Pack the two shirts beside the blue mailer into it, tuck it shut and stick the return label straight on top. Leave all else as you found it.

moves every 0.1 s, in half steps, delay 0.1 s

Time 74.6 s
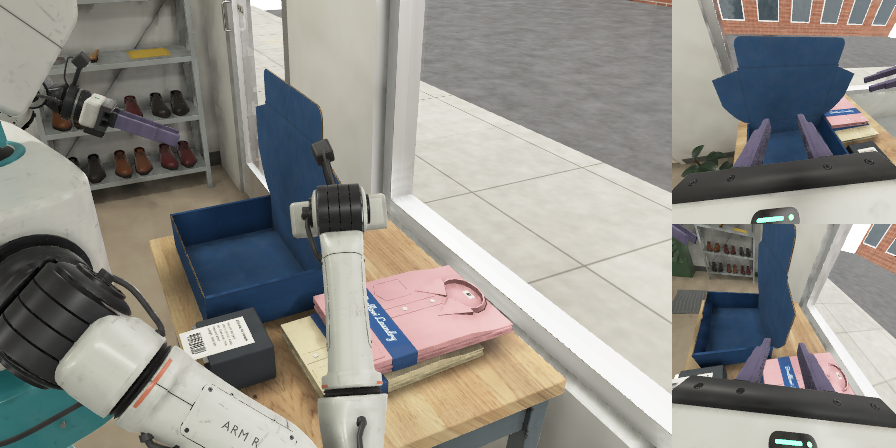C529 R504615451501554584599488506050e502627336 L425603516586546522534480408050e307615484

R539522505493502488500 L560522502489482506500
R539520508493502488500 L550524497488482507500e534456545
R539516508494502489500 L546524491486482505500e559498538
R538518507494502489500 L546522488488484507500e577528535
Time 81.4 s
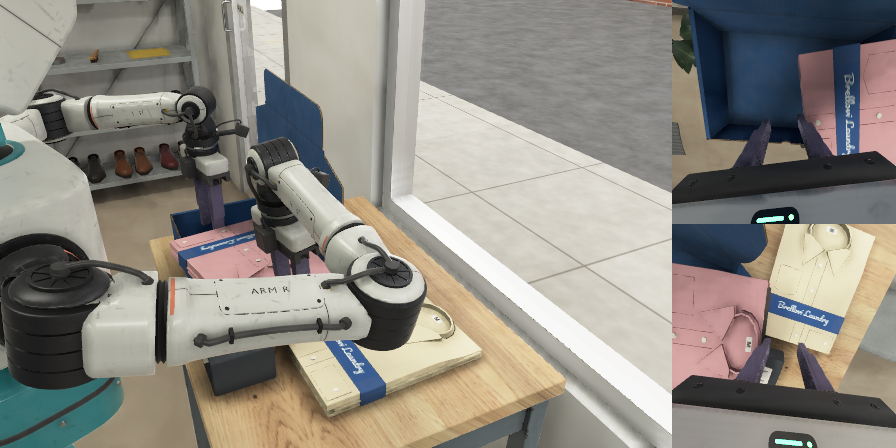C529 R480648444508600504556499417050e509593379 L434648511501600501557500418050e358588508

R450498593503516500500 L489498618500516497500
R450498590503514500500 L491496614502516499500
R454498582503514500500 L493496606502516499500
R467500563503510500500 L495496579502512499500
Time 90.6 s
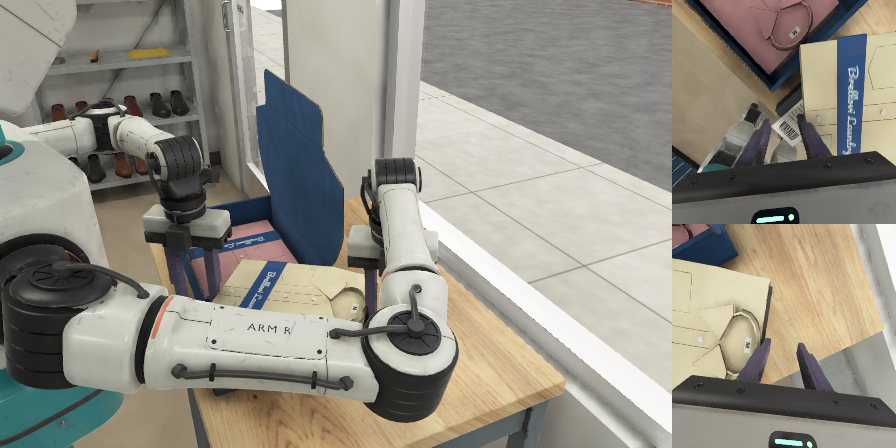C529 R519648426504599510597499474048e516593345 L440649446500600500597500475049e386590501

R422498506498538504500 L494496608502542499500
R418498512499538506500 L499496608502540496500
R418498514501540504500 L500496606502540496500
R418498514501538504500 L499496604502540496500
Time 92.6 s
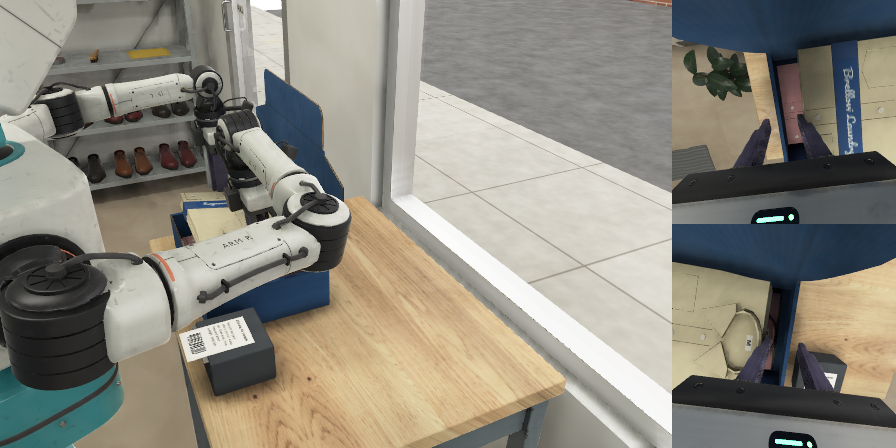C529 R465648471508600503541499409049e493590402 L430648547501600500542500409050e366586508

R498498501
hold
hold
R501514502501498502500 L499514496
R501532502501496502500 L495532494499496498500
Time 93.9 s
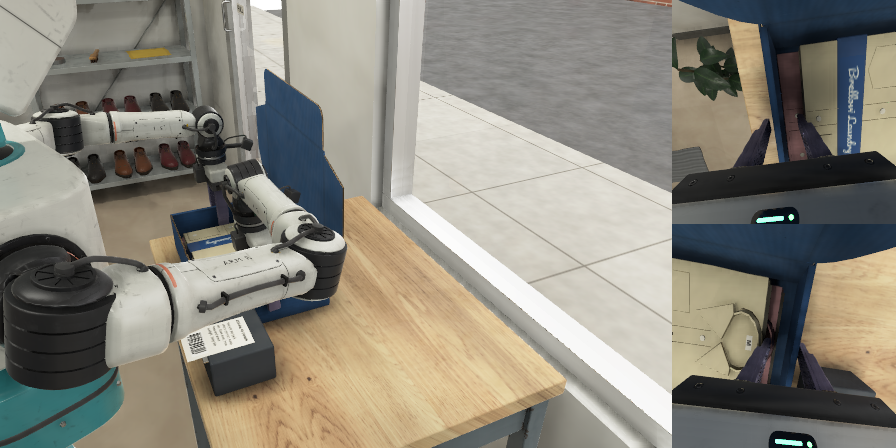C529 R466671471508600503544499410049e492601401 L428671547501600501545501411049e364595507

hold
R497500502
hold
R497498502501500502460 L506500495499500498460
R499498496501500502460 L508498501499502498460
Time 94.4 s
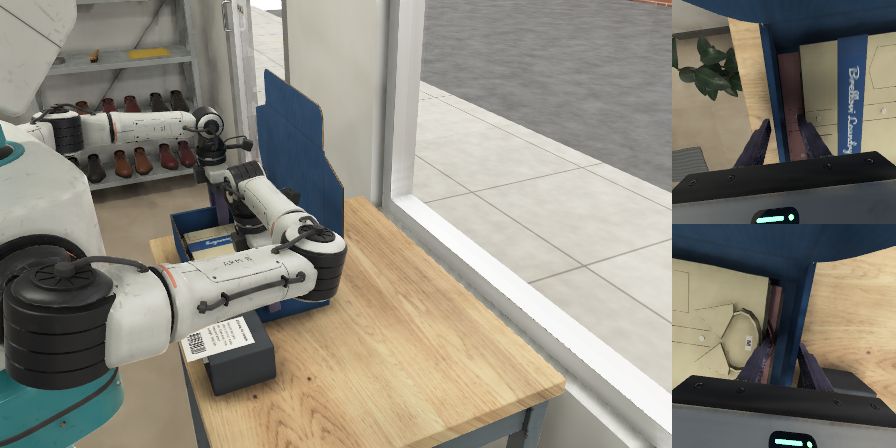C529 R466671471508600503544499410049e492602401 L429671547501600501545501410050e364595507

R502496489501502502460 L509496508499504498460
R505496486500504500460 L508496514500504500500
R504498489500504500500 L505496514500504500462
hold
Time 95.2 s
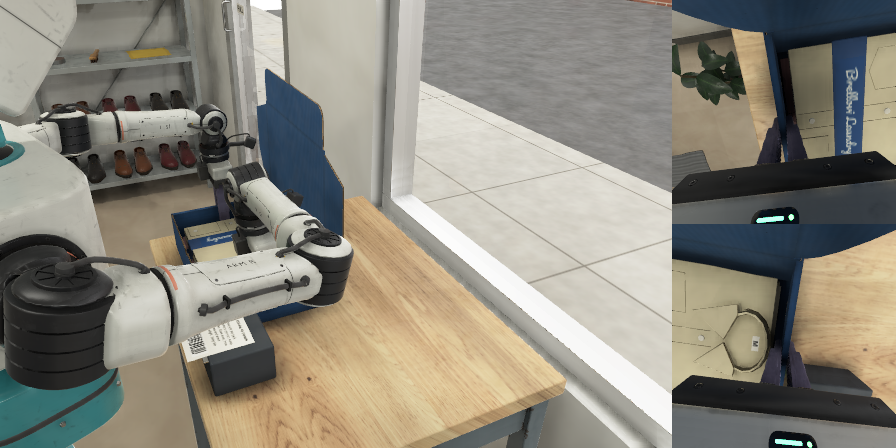C529 R468671470508600504542500409009e494602399 L430671550501600501542500409009e369595506

R547498529500490500500 L526498518500492500500
R565498536500488500500 L536498521500488500500
R578498536500486500500 L541498514500484500500
R588498526500482500500 L542498496502482499500
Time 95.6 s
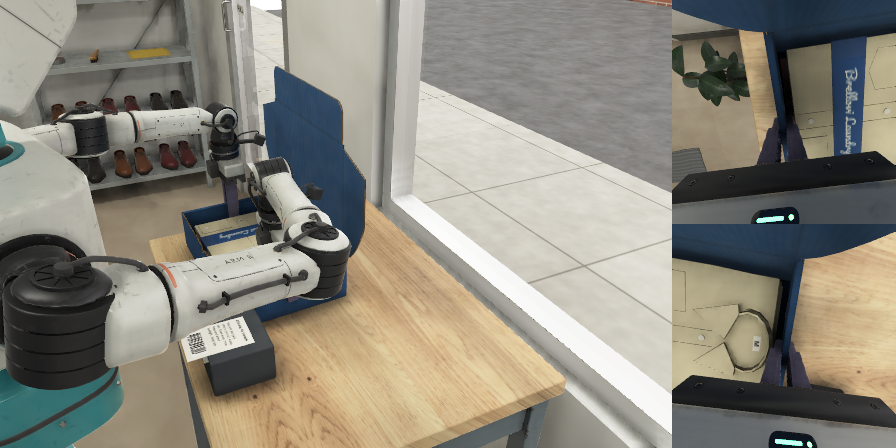C529 R481671477507600504550499413009e493599401 L437671554501600500550500413009e382595502

R590498512502480499500 L540498480502480499500
R583498490502480499500 L533498455500478500500
R575498470502478499500 L525498431500478500500
R559498455502480499500 L513498415500480500500
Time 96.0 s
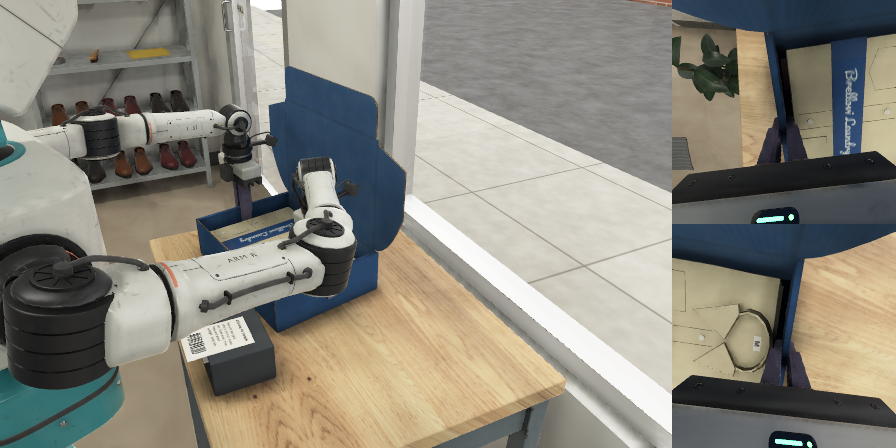C529 R500671475506600505562500422009e497598397 L444671544501600501563500422009e381595502

R545498446502484499500 L505498411499484498500
R530498447502486499500 L501498419499488498500
R521498454499490498500 L499498433499490498500
R510498467499494498500 L499498453e484496505
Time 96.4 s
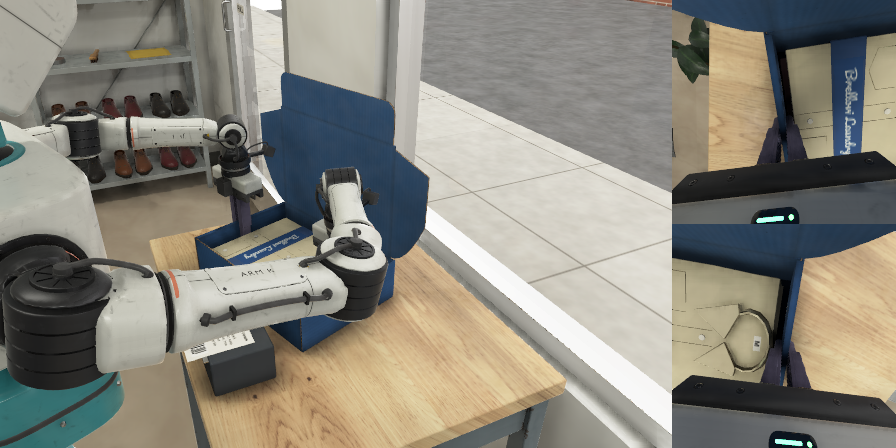C529 R507671464506600506570500429009e505598385 L445671527501600502570500429009e372596505

R506498478500496500500 L500498470499496498500
L499498486
hold
L502498499500500500500
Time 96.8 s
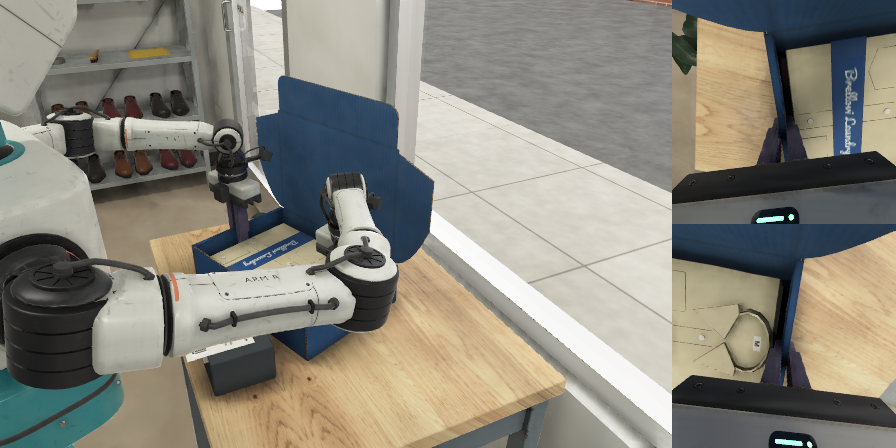C529 R508671462506600506571500430009e507598382 L444671523501600501572500430009e371596506

L502498499
R499498498502500499507 L502498499500500500507
hold
hold
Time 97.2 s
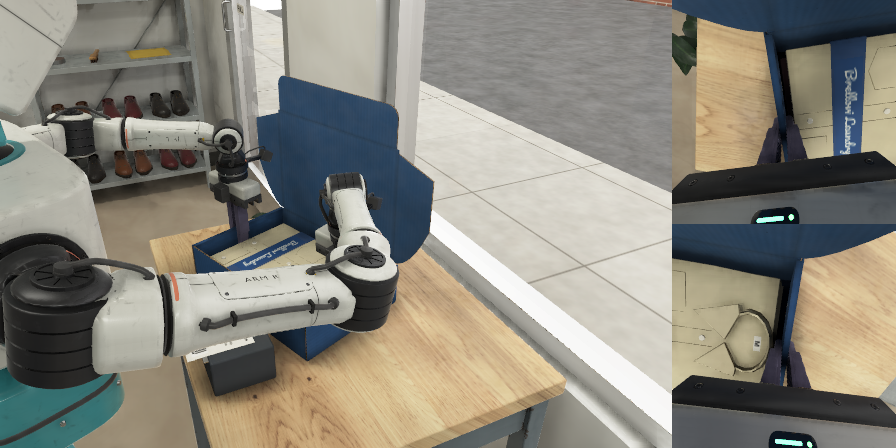C529 R508671461506600506571500430016e507598382 L444671523501600501571500430009e371596506

hold
hold
hold
R498496501 L502496499
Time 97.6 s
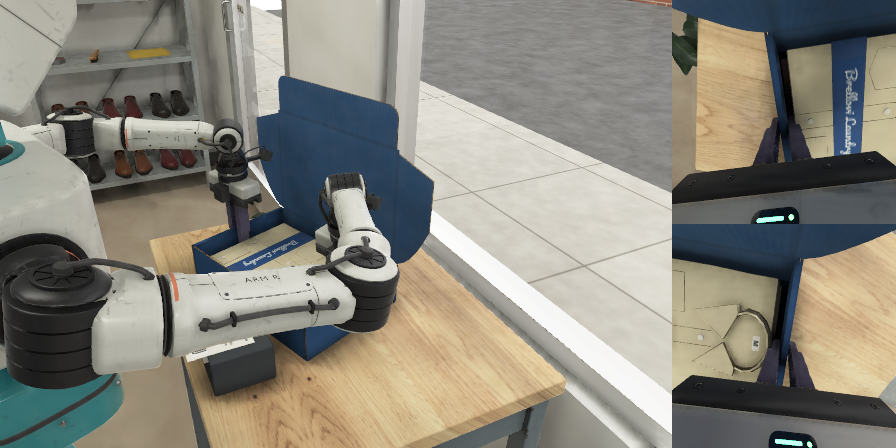C529 R508671461506600506571500430016e507598382 L444671524501600501571500430016e371596506

R500484500 L500484500
R502466499 L498466501
R502436499 L497436502
R502410499500498500500 L497410502
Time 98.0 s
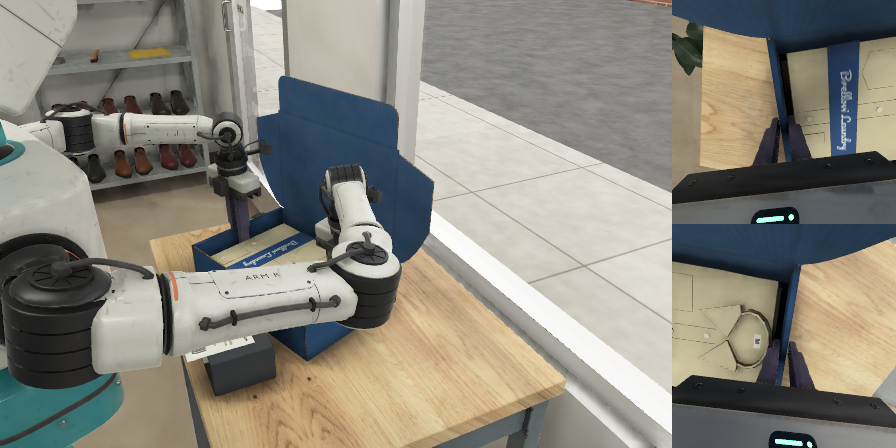C529 R508663461506600507571500430016e508595382 L444663524501600501571500430016e370592506

R503402498499492498500 L495402504501506502500
R505408496498484497500 L496408505503516500500
R512422496495470494500 L497422510507532502500
R515436496496458491500 L496436515510544503500
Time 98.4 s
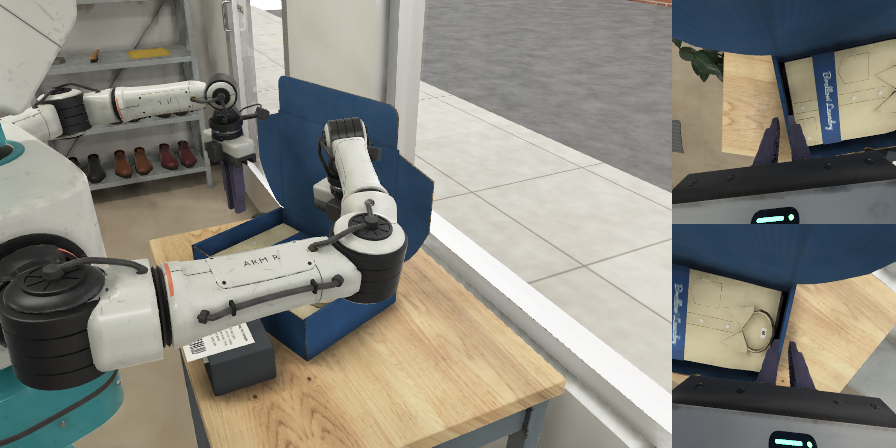C529 R509643461508599506580497440016e509585382 L444643525501600504562502421016e369584507

R518442497496450488500 L496442518511550502500
R518444497495448486500 L495444519513552500500
R518442497496448488500 L496444518514554502500
R518444497496448488500 L496442518512552503500
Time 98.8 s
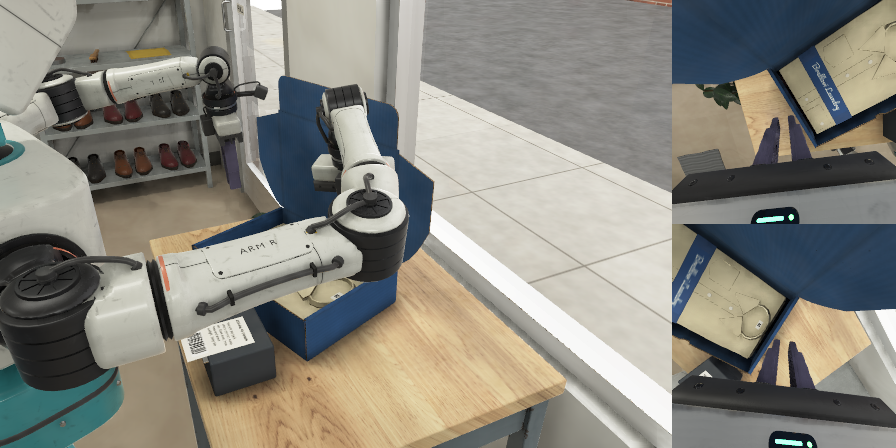C529 R514629460515598508597487480016e509578381 L443629529504599514522513403016e368578507

R518444497496448488500 L498442517511552502500
R516444498496448488500 L498444517513552500500
R516442498498448487500 L496444515514552502500
R516442498496448485500 L496442515512554503500
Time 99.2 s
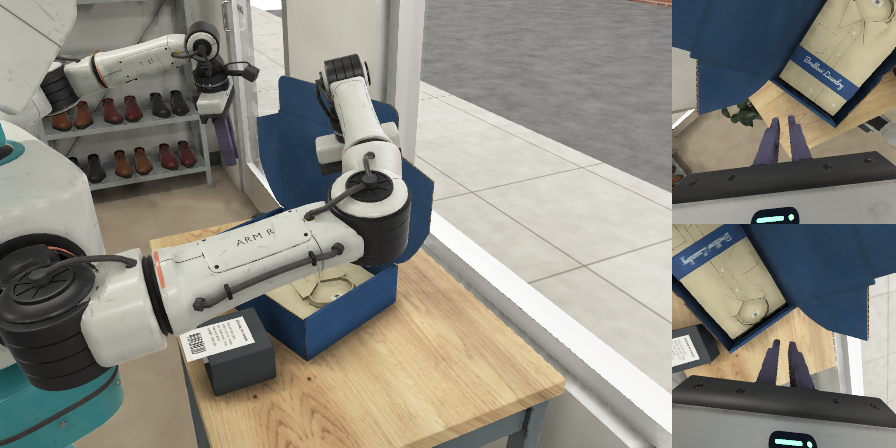C529 R517616459521597513595477519016e509571378 L442616533510597521483522404016e365572507

R516442498495448486500 L498442517512554503500
R516442498496448488500 L498442517511552502500
R516442498496448488500 L499442516513552500500
R518444501496450488500 L502444516513550500500
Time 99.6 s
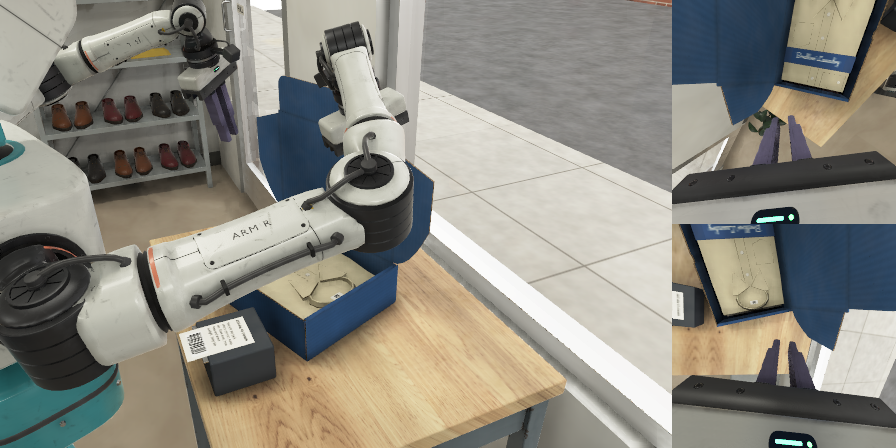C529 R520605459524595518581470551016e509565376 L442605536517596524451529418016e361568507

R528444517497460490500 L516444528508540501500
R540448533498474494500 L531450541506526501500
R549462548499486498500 L547462552504514502500
R555474556 L555474556
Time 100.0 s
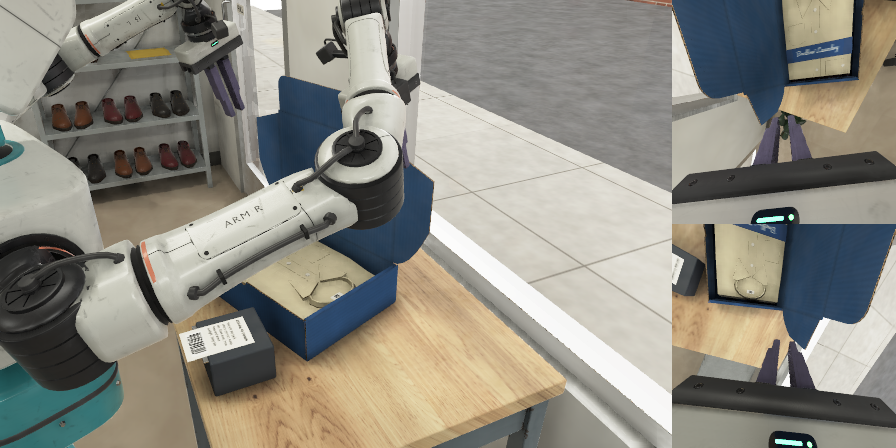C529 R528594465523595522566468568016e505560382 L448594544521595524434532432016e370562504

R552486556500500497500 L553484553
R545494546 L544494545
R530500530 L530500533
R516502515 L515502516
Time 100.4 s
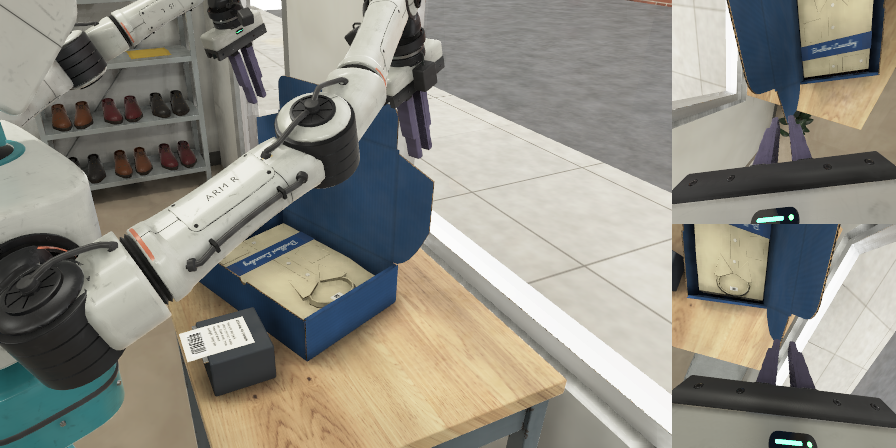C529 R537592475523595522566468568016e493557396 L457592554521595523433531432016e387558496

L505500506
hold
L501500502
hold
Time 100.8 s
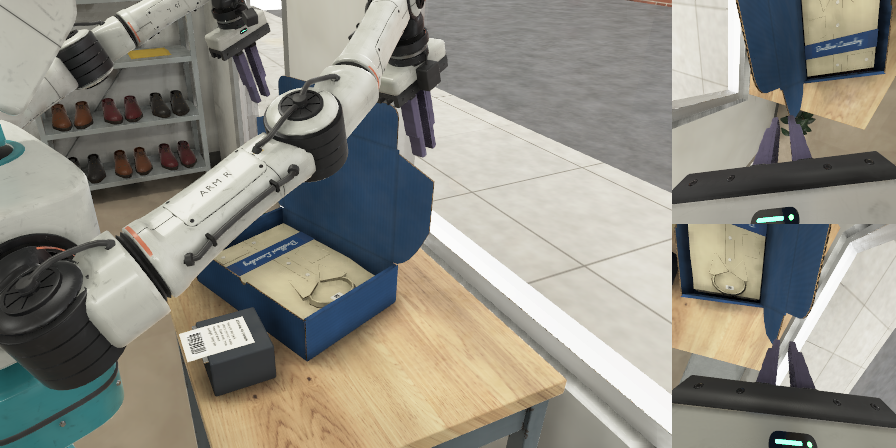C529 R538592475524595522566467568016e493556397 L458592554521595524434532432016e388558496

hold
R500500500500500500540 L500500500500500500540
R500500500500500500540 L500500500500500500540
R500500500500500500540 L500500500500500500540
R500500500500500500534 L500500500500500500540
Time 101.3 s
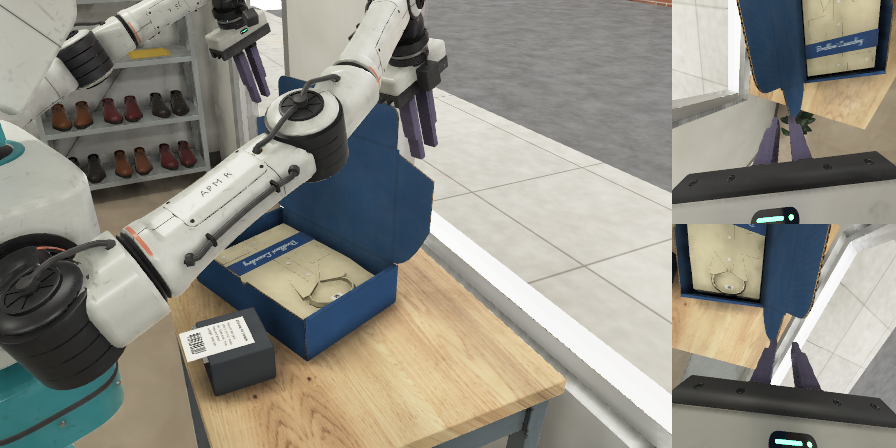C529 R538592475524595522566467568056e493556397 L458592554521595524434532432037e388558496

L500500500500500500534
hold
hold
hold
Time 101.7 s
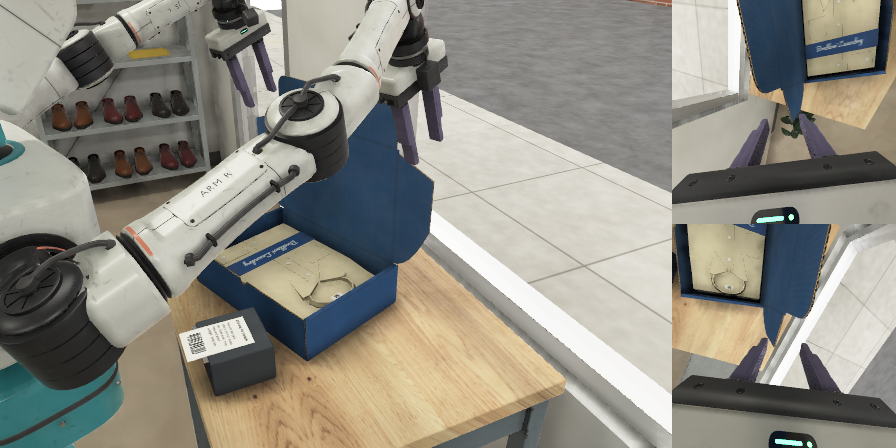C529 R538592475524595522566467568060e493556397 L458592554521595524434532432060e388558496

R501508502 L500508500
R501520502 L502520503
R502536503 L505538506
R504552505500502500500 L506552508
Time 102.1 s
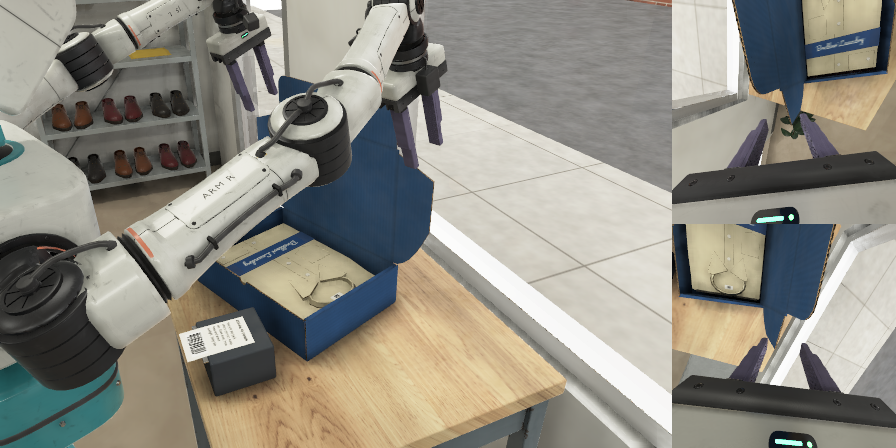C529 R539598476524594522566467568060e495559396 L458598555521595524434532432060e387560497

R504562505 L506562508500502500500
R504564505 L508564507
R502556503 L506556505
R502544503 L504542505
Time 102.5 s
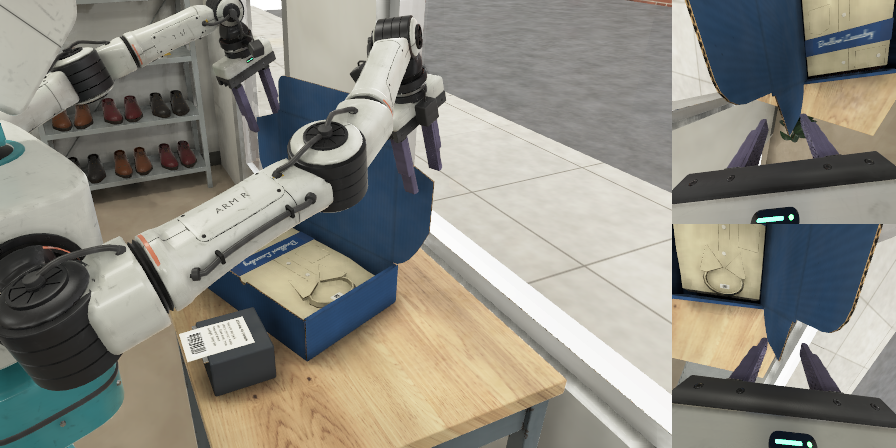C529 R540611477525595522567467567060e499566393 L460611557521595524433532433060e385567500

R501528502 L502526503
hold
hold
hold
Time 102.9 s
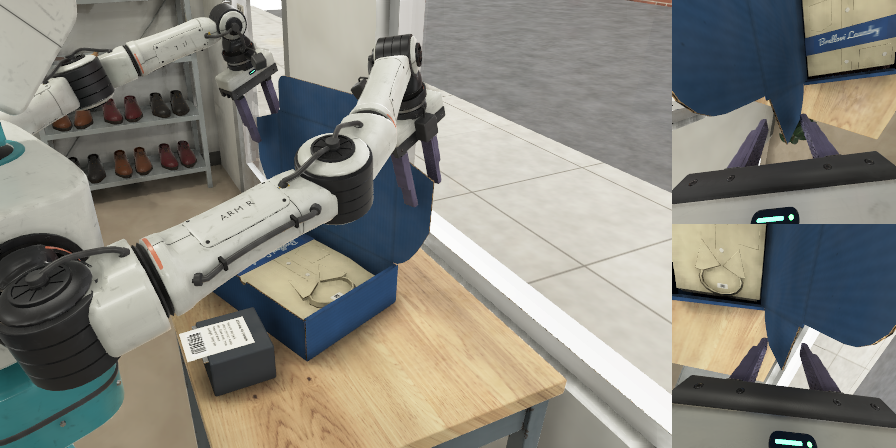C529 R540613477524595522567467567060e500568393 L460613557521595524433532433060e385569501

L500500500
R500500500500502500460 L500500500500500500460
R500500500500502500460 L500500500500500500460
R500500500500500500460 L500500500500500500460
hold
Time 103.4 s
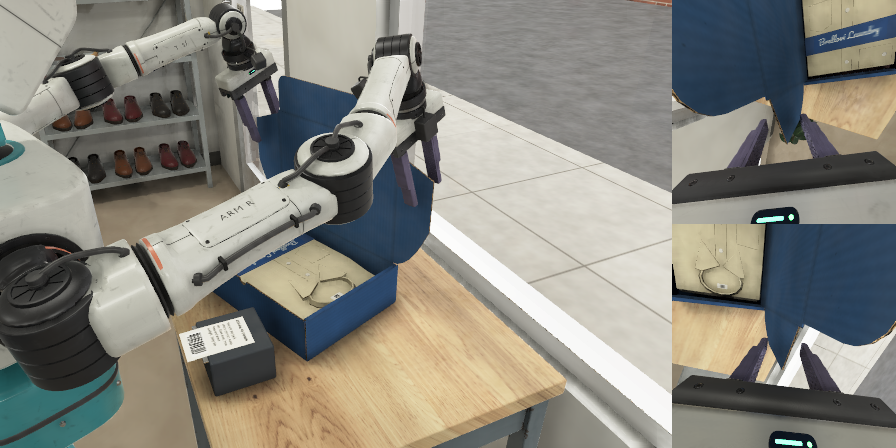C529 R540613477525595522567467567029e500568393 L460613557521595524433532433042e385569501

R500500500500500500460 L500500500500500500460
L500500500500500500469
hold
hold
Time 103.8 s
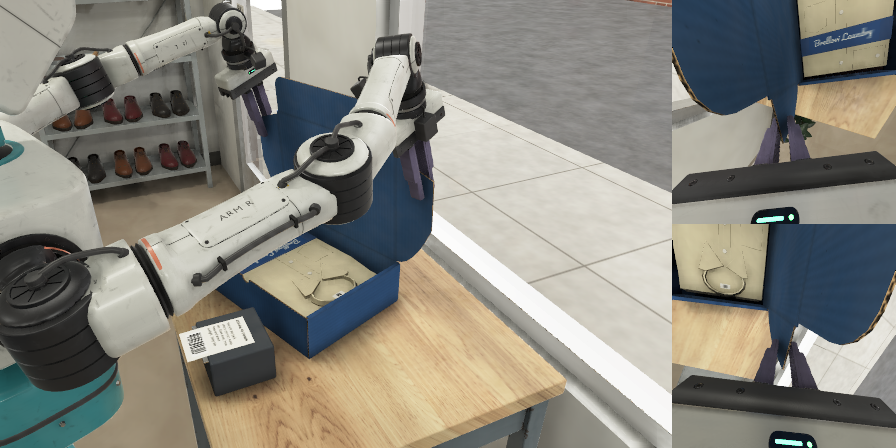C529 R539613477525595521567468567020e500568393 L459614556520595523432530433009e386569500

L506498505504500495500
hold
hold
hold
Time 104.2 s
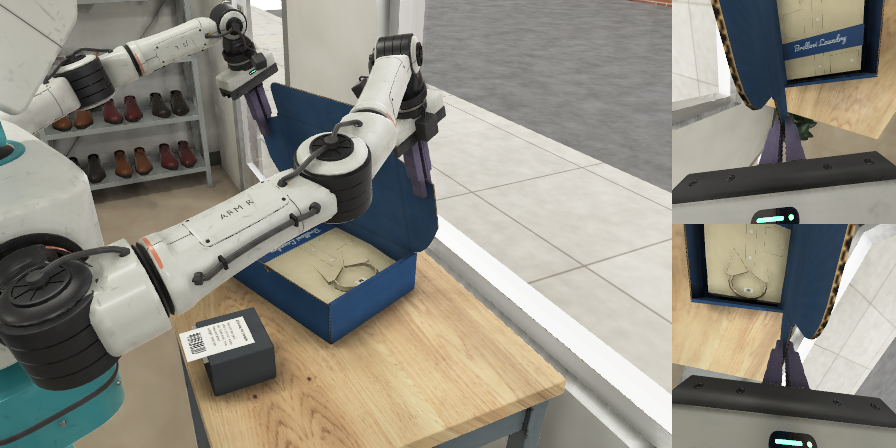C529 R540613477524595521567468567008e500568393 L460613557522595524433532433008e385569501

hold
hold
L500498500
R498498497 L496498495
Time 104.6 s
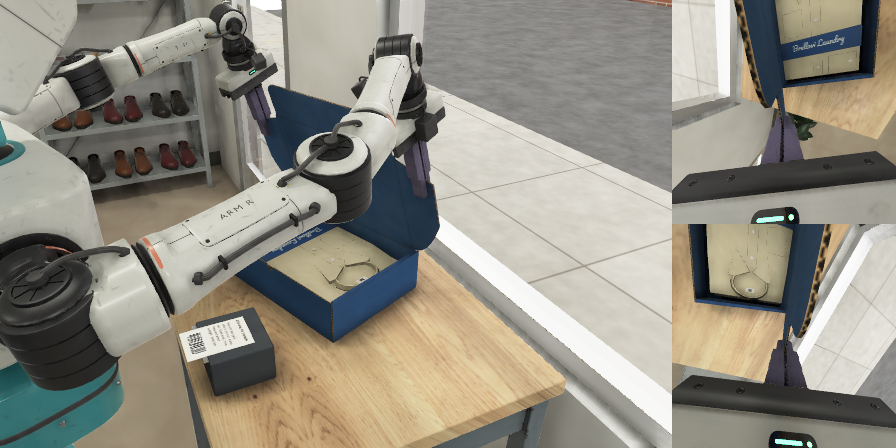C529 R539614477524595521567468567002e500568393 L460614557521595524433532433002e385569501

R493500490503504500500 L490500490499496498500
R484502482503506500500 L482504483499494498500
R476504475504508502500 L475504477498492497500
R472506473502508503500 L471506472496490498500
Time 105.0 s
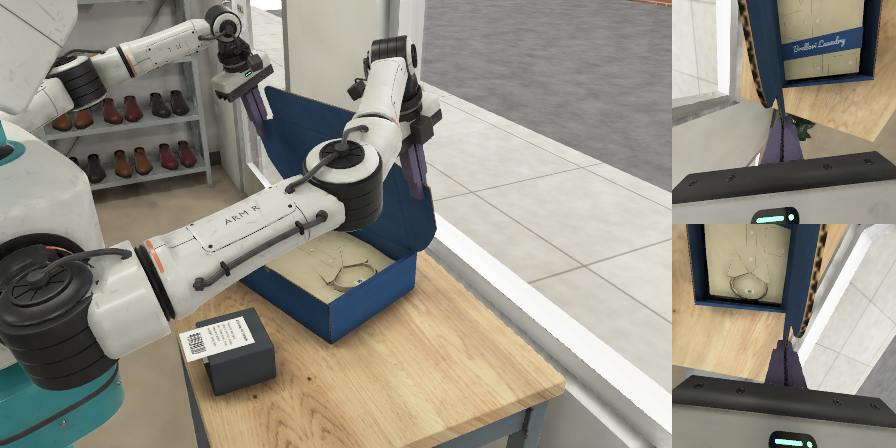C529 R536614473525594522571467563002e504569387 L456614553522594525437533430002e377571504

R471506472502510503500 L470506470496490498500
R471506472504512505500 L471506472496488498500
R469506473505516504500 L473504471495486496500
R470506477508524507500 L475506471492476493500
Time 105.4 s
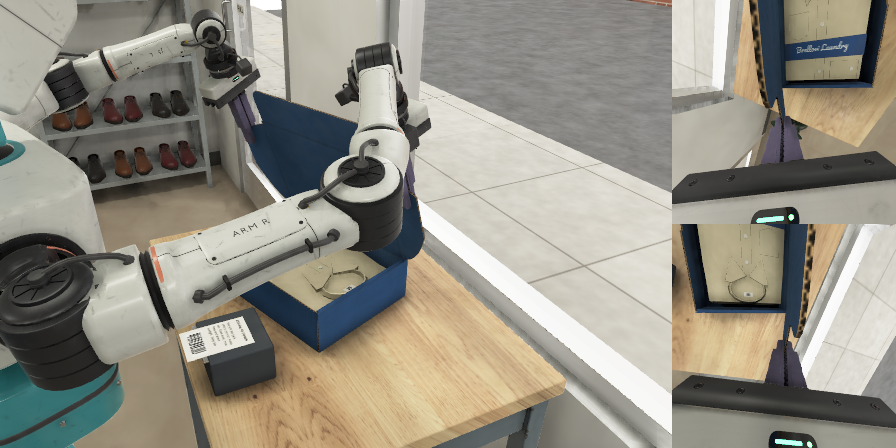C529 R529616467525594522578467554002e508570380 L450616547522594525445533423002e368573507

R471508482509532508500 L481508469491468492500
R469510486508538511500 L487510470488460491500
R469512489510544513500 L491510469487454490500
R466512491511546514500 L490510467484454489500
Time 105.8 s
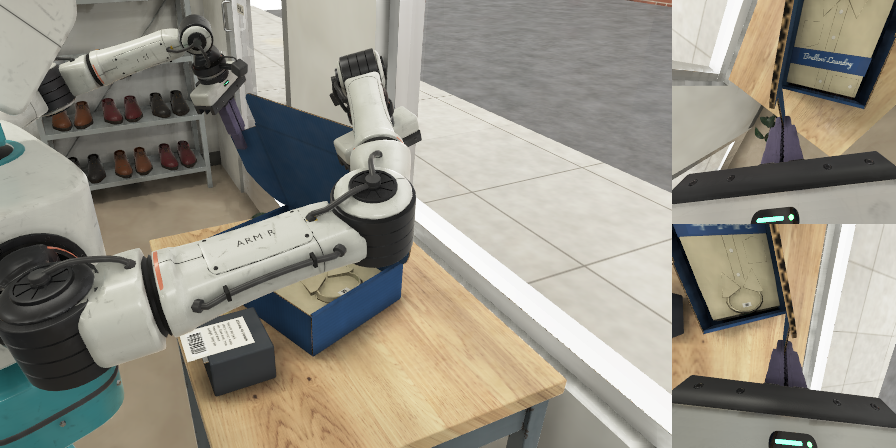C529 R525617464525594522591469529002e511572376 L447617542522594525471531409002e362575508

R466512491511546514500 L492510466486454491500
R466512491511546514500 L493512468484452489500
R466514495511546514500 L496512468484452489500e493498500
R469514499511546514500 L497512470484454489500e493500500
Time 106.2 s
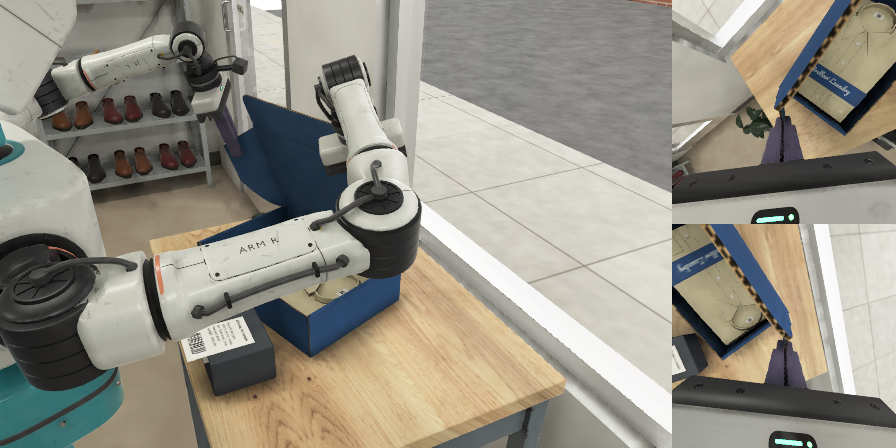C529 R518619462525594523597477492002e512574374 L445619535523594524508523403002e358576508

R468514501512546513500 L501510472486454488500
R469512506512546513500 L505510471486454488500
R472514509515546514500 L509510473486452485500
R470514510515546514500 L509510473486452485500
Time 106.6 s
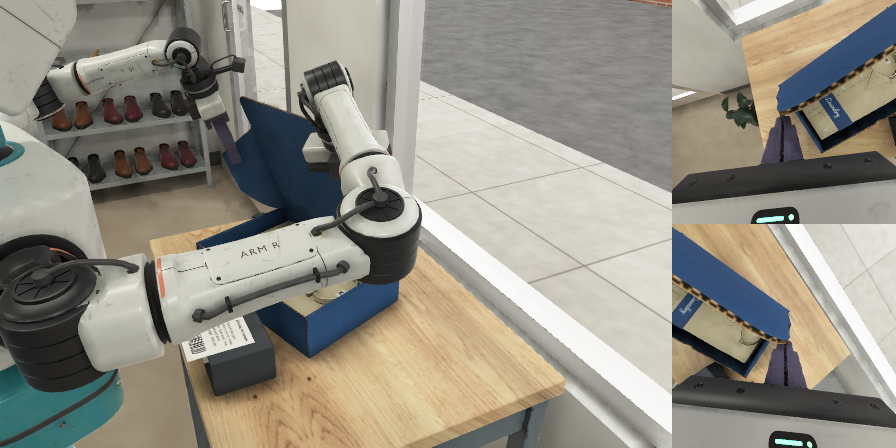C529 R513620462525594524589487457002e511576375 L445620530524594525542513410003e357577508

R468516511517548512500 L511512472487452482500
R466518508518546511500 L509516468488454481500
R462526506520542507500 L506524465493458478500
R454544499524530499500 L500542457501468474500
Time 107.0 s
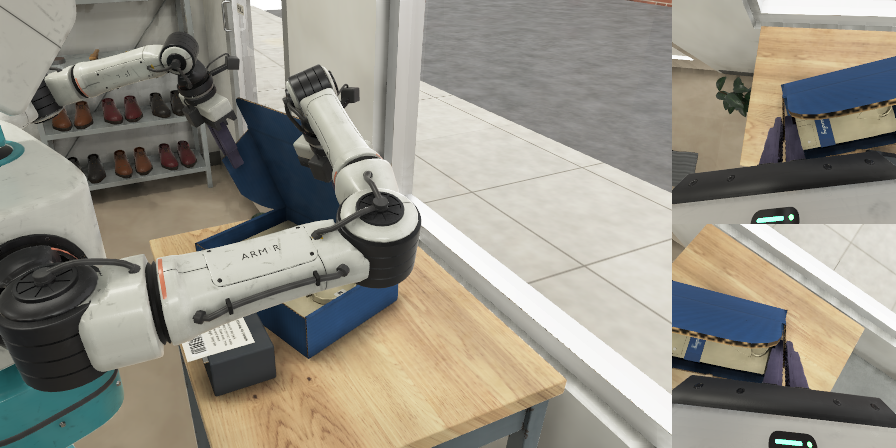C529 R509620462529592527571498429007e512577375 L445620526527592529570502429007e354579509

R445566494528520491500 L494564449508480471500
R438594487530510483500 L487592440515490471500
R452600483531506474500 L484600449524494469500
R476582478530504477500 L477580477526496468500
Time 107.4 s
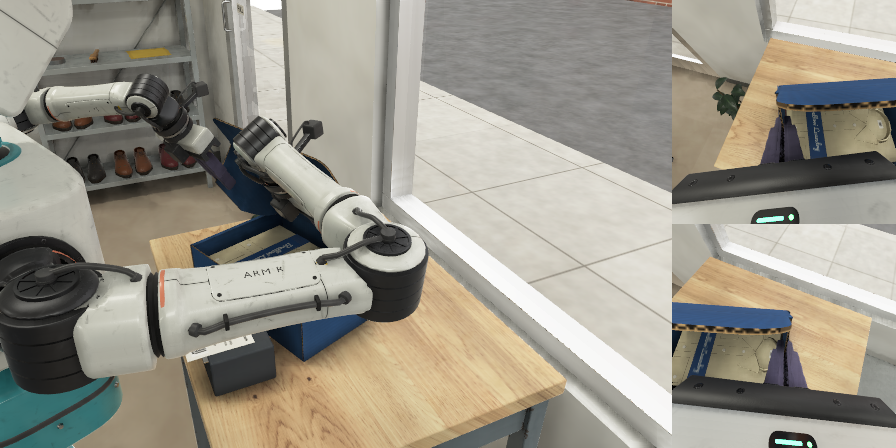C529 R499633459545577545565506424003e514587368 L442633517545578545575494435003e340588507

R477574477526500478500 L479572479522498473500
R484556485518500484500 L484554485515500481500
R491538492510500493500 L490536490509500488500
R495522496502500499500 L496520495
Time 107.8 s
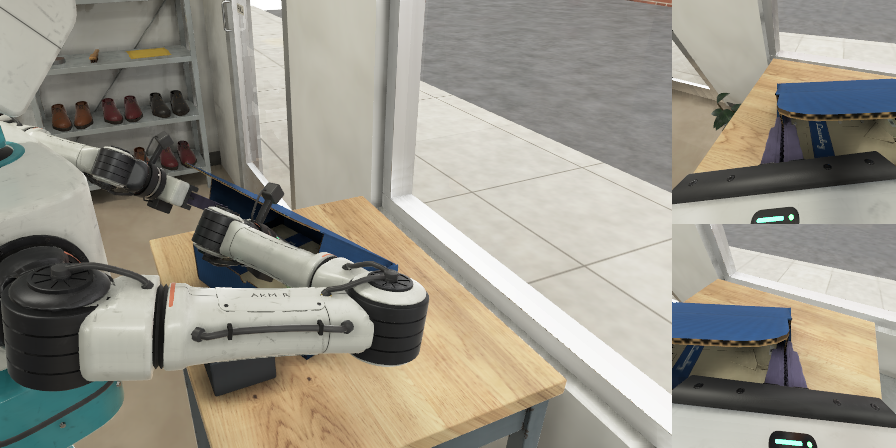C529 R496644455556561556566509425002e513598366 L438644513557560556574491434003e331596504

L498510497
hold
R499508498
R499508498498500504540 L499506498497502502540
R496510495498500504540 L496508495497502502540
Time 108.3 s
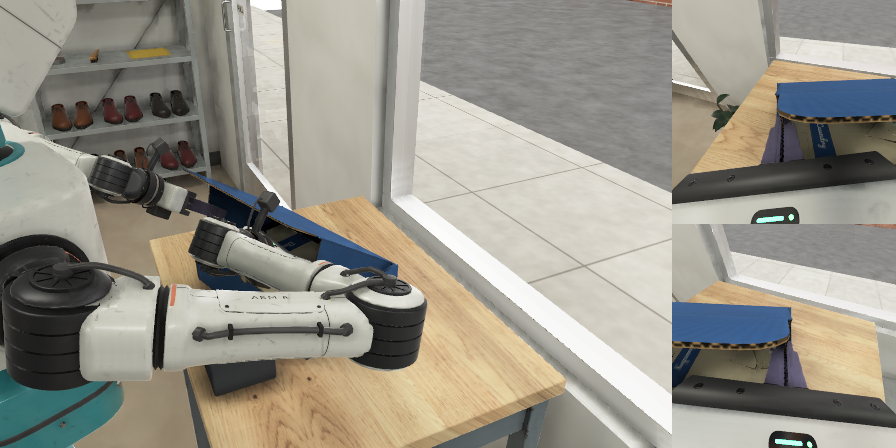C529 R496644455556560557566509425002e513598366 L438644513557560556574491434002e331597504

R491510492497498502540 L493508490495500504540
R486510488495498504540 L488508484495500504540
R485512484495498504540 L484508485495500504540
R496506475493496500535 L478506501498502504537
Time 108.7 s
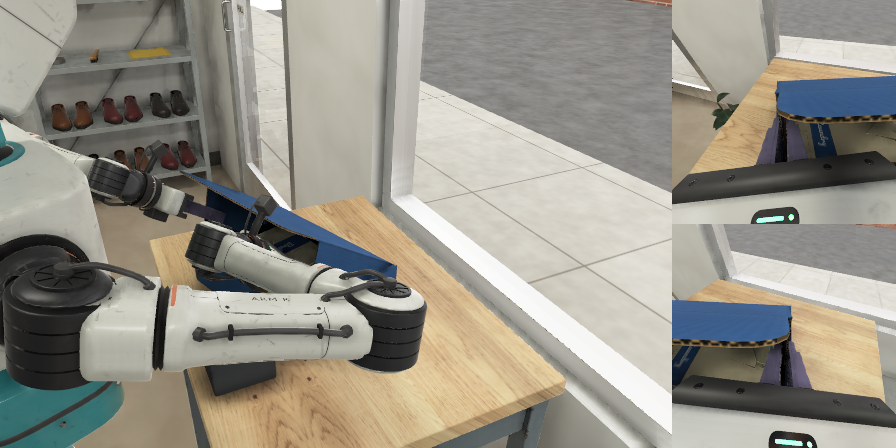C529 R493646453555561556566508426042e513599366 L436646510556561556574492434042e329597504

R518506461488492497500 L469504521498504507500
R543504445480484493500 L456504548497506512500e441464482
R562500433473478491500 L448500570496508515500e436454476
R558482441470474490500 L457494575496508515500
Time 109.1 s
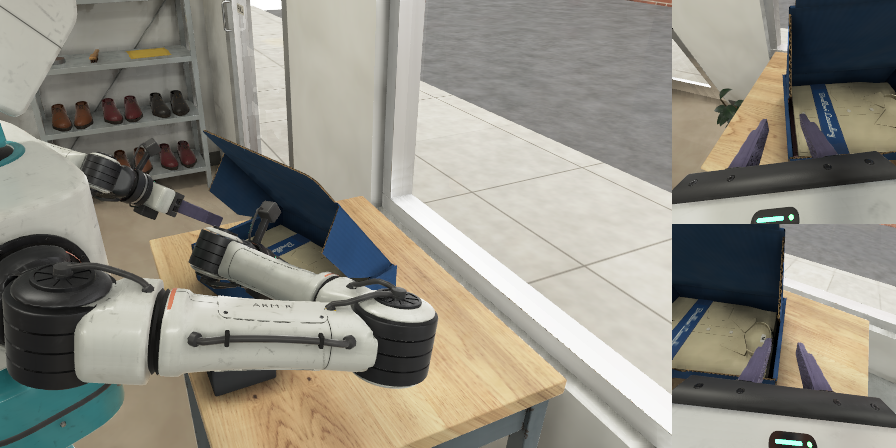C529 R499647443553565554573497431056e516593350 L428647518554566553573496431058e318590500

R543460457470472493500 L472484572496510515500
R523432480470472493500 L494470565494510512500
R508412497470470493500 L509460558493510510500
R502402503470468493500e497428502 L518456557494510509500
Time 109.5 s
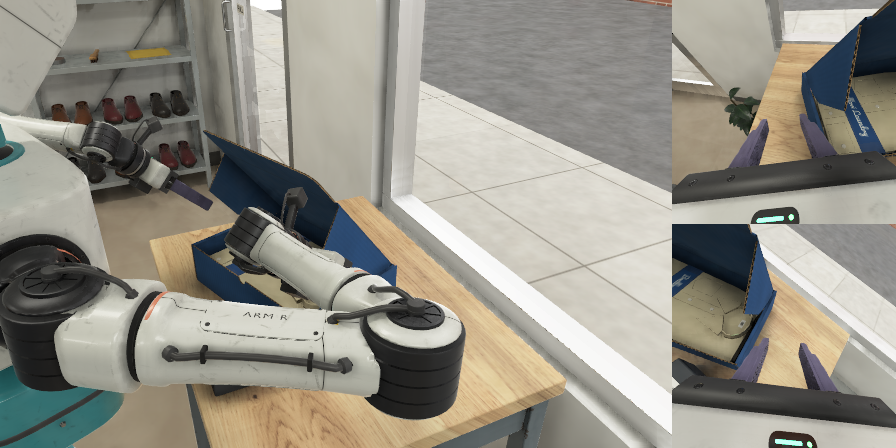C529 R507635436547574549585479451056e517580340 L424642533551573546568500426058e315586499

R502400503470468493500e496432505 L520456555493510508500
R501400502470468493500e494438515 L517456555493510508500
R498402504470468493500e493442523 L517456555494510509500
R495406506471466495500e489444531 L520460553493510510500
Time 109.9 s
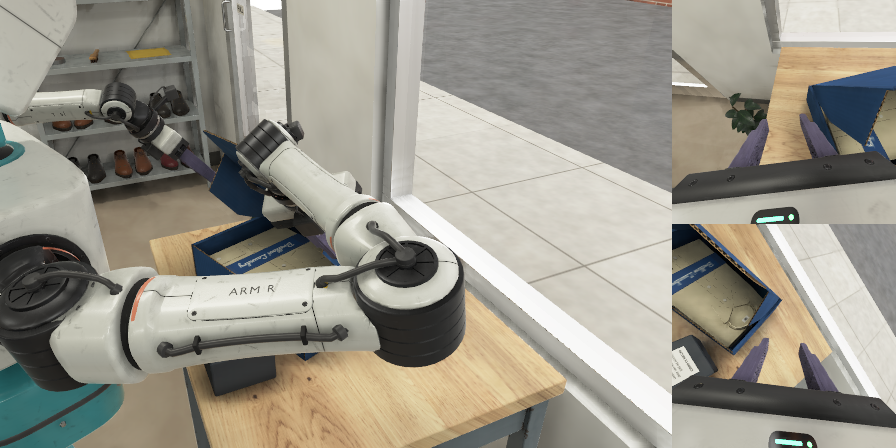C529 R508613436540582542592466479056e515566342 L428632545549578538562500421058e323583502

R491414512471466495500 L522468549493508508500
R477432525475464494500 L529482541493504508500
R459454541477464493500 L535500536494502509500
R450468553478462494500 L541510531496502508500
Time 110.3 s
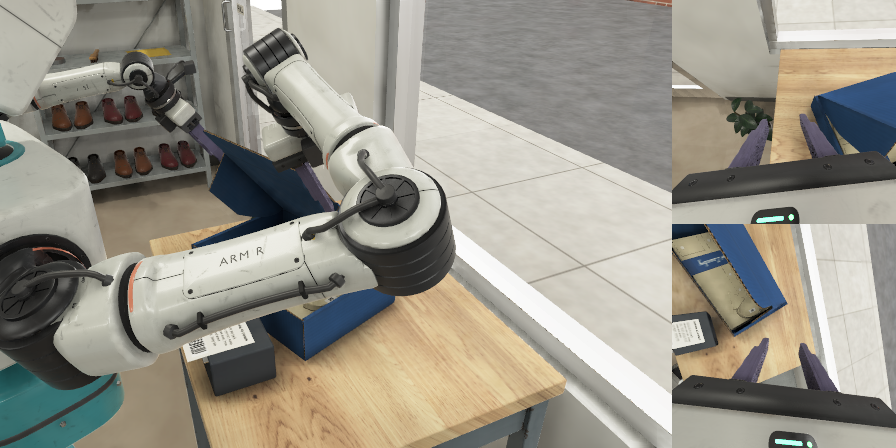C529 R502595442532588534591461516056e512556354 L434627556545584530557499418058e336582507

R447472555478462494500 L542514529496500508500
R445474554481462495500 L542516526496498508500
R444480555482464493500 L544516525496498508500
R439498559484466495500 L549518518496494508500
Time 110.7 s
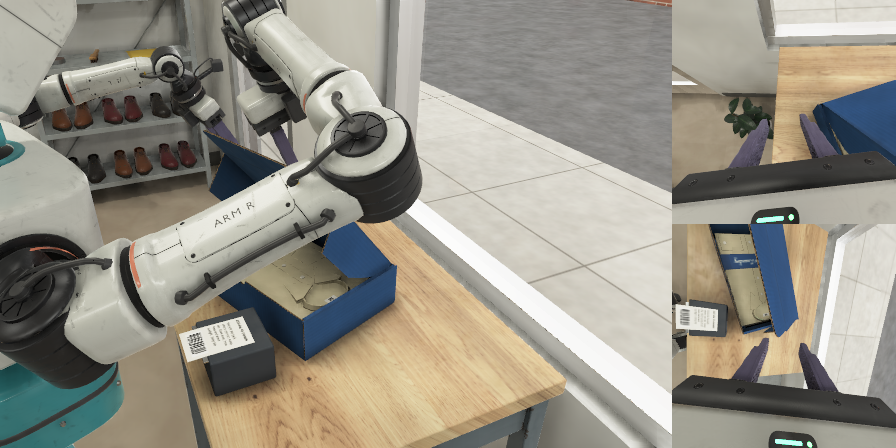C529 R492590452528592528582462543056e505550372 L442630561540587527557500418058e351582509

R435518560486470495500 L553522510496490505500
R433536554490476497500 L555528503496488505500
R429546542492480499500 L555530496496486505500
R427558513494486499500 L553534490500486503500
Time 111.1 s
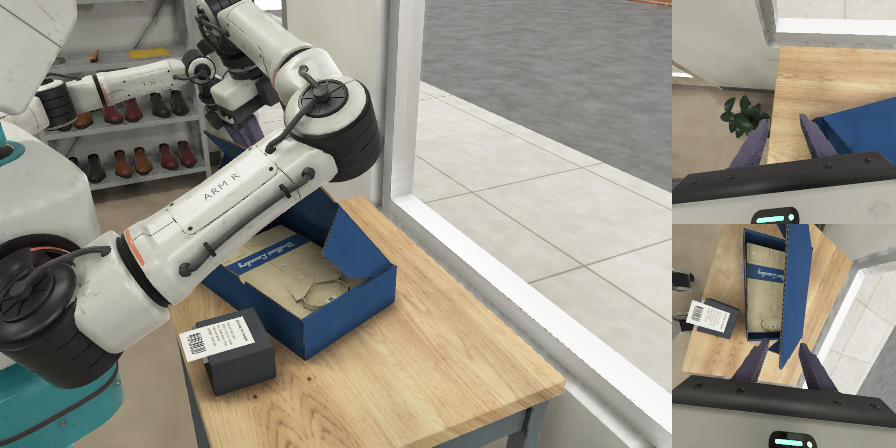C529 R477595464525594524570466563056e498550387 L454635563534590526563499422058e369582507

R428564487497494502500e493514520 L551538484501488502500
R426568476496498505500e495514516 L552538476502490499500
R427572473495500506500 L556536465502492499500
R429576479492500509500 L563530450
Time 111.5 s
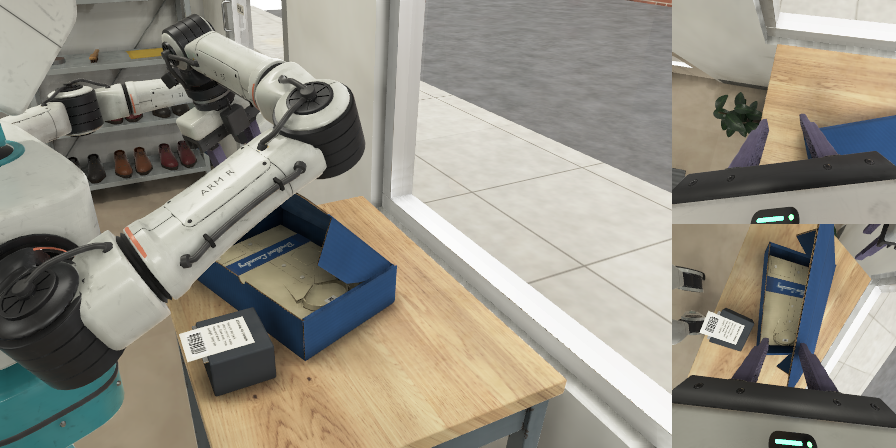C529 R461609462522595522567469567056e496554392 L466643558531591529569500428058e379585504

R435576484491500512500 L569522435500498500500
R445574487491500512500 L572520426
R455572487490500510500 L572520426
R464568489490500510500 L568520428
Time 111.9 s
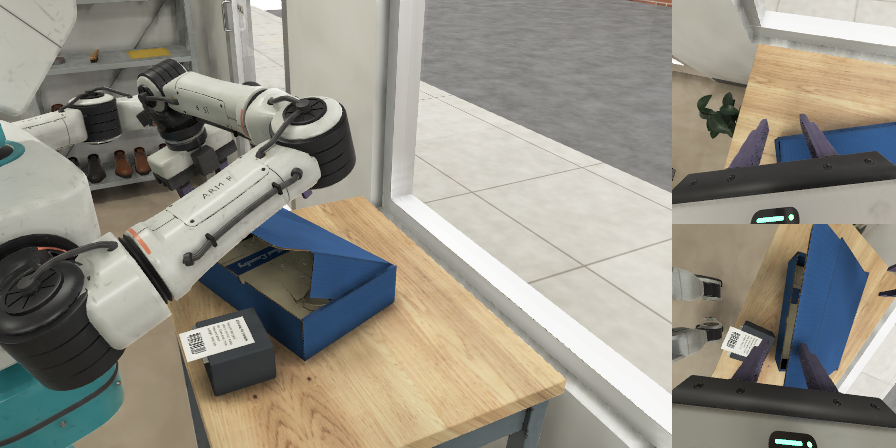C529 R447627458515598514570479569056e493561398 L483649542530591529570500429058e391587499

R471564492492498509500 L564520432
R476560491493498510500 L559522435
R478552487493500508500 L554522442
R474532479495500506500 L542520456
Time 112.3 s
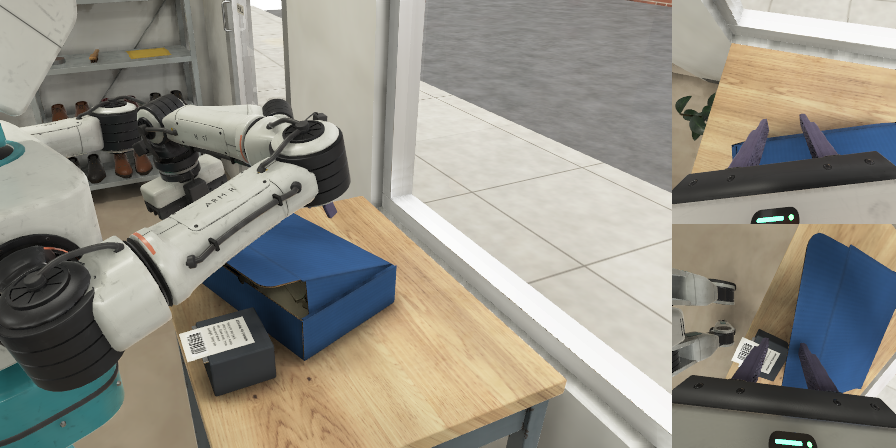C529 R442639456509599509570487570056e493569401 L494653529530591529570500429058e402589491

R467514470496500505500 L530516467
R465502467498500504500 L521514474
R467502467 L514514479
R481516482498500501500 L505518486
